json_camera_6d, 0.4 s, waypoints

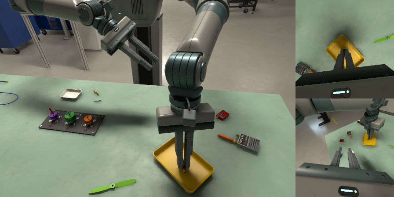R 13 -120 605, 78 62 5, -58 75 -32, 26. L 97 172 489, 7 90 44, -100 9 -2, 8. Camera 481, -5 -77 -64
{"right": {"position": [0.013, -0.120, 0.605], "rotation": [0.238, -0.226, -0.945, -0.580, 0.747, -0.325], "gripper": 0.026}, "left": {"position": [0.097, 0.172, 0.489], "rotation": [0.059, 0.435, -0.899, -0.996, 0.088, -0.023], "gripper": 0.008}}

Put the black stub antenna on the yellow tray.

{"right": {"position": [0.014, -0.121, 0.605], "rotation": [0.238, -0.226, -0.945, -0.577, 0.750, -0.325], "gripper": 0.026}, "left": {"position": [0.097, 0.180, 0.495], "rotation": [0.059, 0.434, -0.899, -0.996, 0.090, -0.022], "gripper": 0.000}}
